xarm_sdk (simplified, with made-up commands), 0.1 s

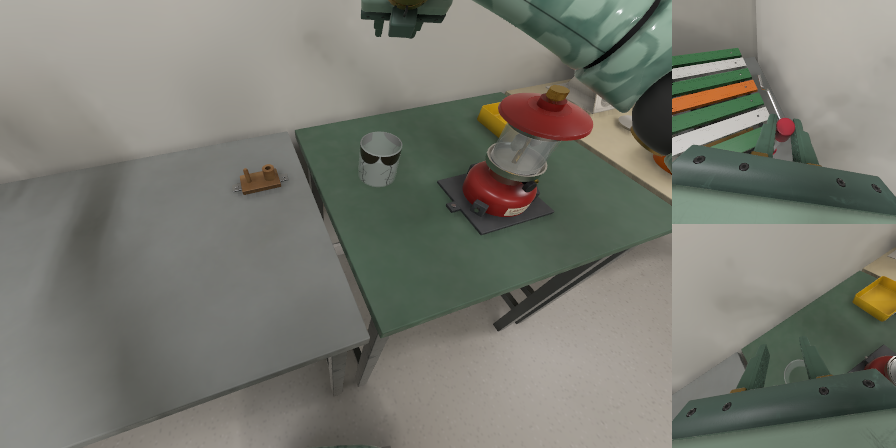R 724 -123 310, 78 -11 -62, -15 -99 -1, 43. L 614 724 324, 24 74 -63, 95 -31 0, 20. Base. Camera 200 -3 458, 63 -3 -78, -4 -100 0
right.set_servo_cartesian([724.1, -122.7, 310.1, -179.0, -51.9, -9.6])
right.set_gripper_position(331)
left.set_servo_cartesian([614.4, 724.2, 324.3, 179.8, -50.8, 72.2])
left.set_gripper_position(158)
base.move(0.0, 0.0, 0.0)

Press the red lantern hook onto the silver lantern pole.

right.set_servo_cartesian([723.9, -122.6, 310.3, -178.9, -51.9, -9.6])
left.set_servo_cartesian([615.1, 723.4, 316.4, 179.8, -50.8, 72.2])
left.set_gripper_position(3)
